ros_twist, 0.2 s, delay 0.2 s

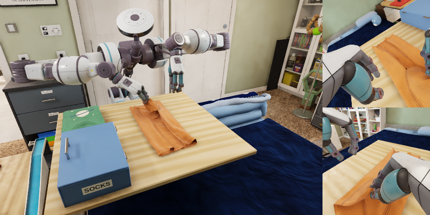R 580 -162 951, -9 55 -83, 99 17 1, 0, tips 22 47 154, 31 65 156, 6 59 153. L 642 -14 1002, -3 -10 -99, -96 27 0, 30, tips 21 -33 153, 30 -83 155, 6 -83 154. Base. Camera 1467 -595 1407, -76 46 -46, 53 85 -2

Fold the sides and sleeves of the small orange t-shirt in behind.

right_twist: {linear: {x: -0.002, y: -0.038, z: -0.049}, angular: {x: -0.40, y: -0.06, z: 0.11}}
right_gripper: {position: 0.000}
right_thumb: {thumb_x: 0.000, thumb_y: 0.000, thumb_z: 0.000}
right_index: {index_x: 0.000, index_y: 0.000, index_z: 0.000}
right_middle: {middle_x: 0.000, middle_y: 0.000, middle_z: 0.000}
left_twist: {linear: {x: 0.000, y: 0.000, z: 0.000}, angular: {x: 0.00, y: 0.00, z: 0.00}}
left_gripper: {position: 0.030}
left_thumb: {thumb_x: 0.000, thumb_y: 0.000, thumb_z: 0.000}
left_index: {index_x: 0.000, index_y: 0.000, index_z: 0.000}
left_middle: {middle_x: 0.000, middle_y: 0.000, middle_z: 0.000}
cmd_vel: {linear: {x: 0.000, y: 0.000}, angular: {z: 0.00}}
